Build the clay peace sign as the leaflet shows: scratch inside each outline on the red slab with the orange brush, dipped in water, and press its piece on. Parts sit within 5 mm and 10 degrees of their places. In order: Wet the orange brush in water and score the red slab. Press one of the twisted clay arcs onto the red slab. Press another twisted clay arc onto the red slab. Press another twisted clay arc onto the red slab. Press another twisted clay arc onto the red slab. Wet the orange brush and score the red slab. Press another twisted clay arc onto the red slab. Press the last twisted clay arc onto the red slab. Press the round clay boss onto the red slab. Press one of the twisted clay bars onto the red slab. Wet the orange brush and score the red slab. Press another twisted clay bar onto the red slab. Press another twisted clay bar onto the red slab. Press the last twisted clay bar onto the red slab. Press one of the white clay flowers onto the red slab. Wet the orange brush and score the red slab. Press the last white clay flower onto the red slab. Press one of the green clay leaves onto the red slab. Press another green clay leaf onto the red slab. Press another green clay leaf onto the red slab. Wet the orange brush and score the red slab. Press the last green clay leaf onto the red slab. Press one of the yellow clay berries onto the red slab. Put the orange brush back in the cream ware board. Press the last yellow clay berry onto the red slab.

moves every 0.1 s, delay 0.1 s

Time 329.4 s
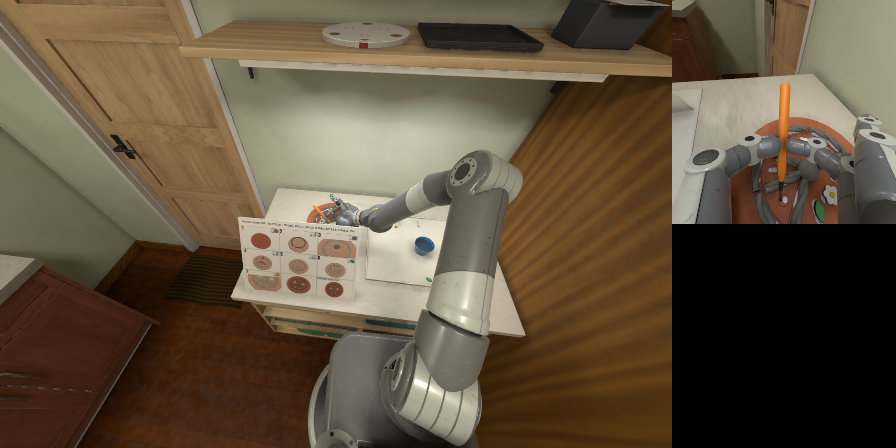C551 R487690414425548546548492587004t500484658i530603674m500512661r470594676e573576337

hold
R499501500
R497500500
R496500500
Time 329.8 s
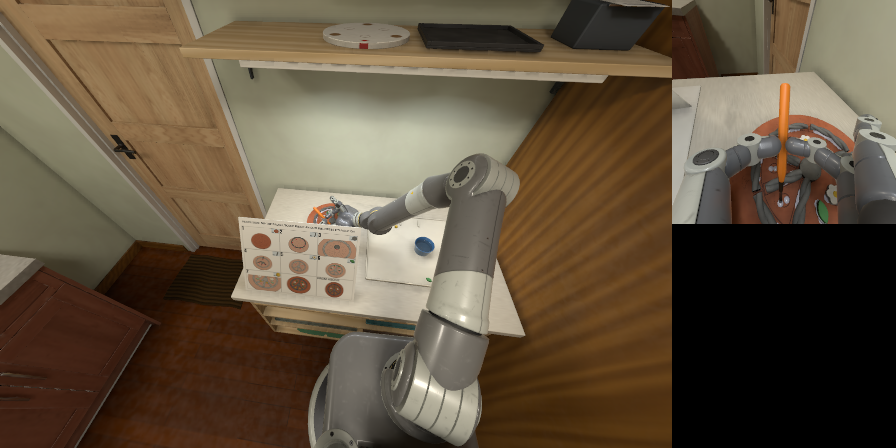C551 R487692414425548546548492587004t500484658i530603674m500512661r470594676e572577338

R495500500
R495500500
R495499500
R496495500
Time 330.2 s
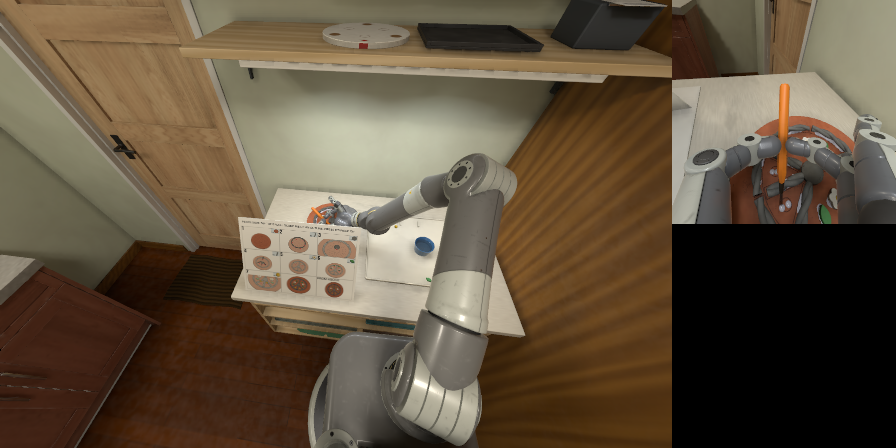C551 R485692414425548546548492587004t500484658i530603674m500512661r470594676e571577338

R498488500
R498478499
R496472497
R493478496
